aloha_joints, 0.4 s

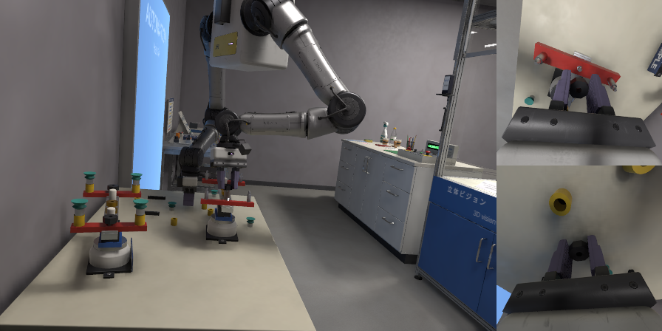R joints -14 14 -50 90 -2 -71 -110, 156 -65 29, 0 0 -100, 31 95 0, 27. L joints -34 35 -17 128 3 -90 -65, 172 318 192, 4 26 -97, 99 -15 0, 27. Torso joints 693. Base. Camera 599 1258 439, -45 -87 -18, -89 44 10
[-0.588, 0.602, -0.297, 2.232, 0.054, -1.575, -1.134, 0.28, -0.241, 0.238, -0.865, 1.577, -0.037, -1.242, -1.924, 0.28, 0.693, 0.000, 0.000, 0.000]

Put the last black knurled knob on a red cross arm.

[-0.587, 0.603, -0.296, 2.232, 0.054, -1.574, -1.135, 0.01, -0.244, 0.293, -0.943, 1.873, -0.034, -1.496, -2.057, 0.00, 0.693, 0.000, 0.000, 0.000]
